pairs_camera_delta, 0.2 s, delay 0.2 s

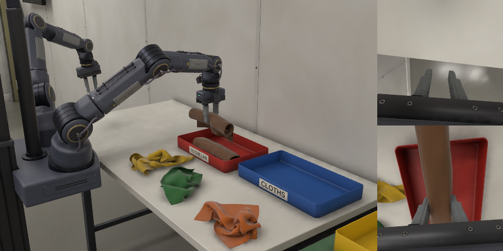R 90 -28 1805, 2 94 33, 83 -20 52, 34. L -490 -185 2269, 10 92 38, -83 29 -48, 30. Base. Camera 1504, -2 -94 -33

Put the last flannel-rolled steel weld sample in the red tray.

R: position x=+0 y=-1 z=+0 rotation rx=-0.1 ry=-0.1 rz=+0.0 grip=-10 | L: position x=+0 y=+0 z=+0 rotation rx=+0.0 ry=-0.1 rz=+0.0 | base forward=+1 left=-54 turn_left=+0.0
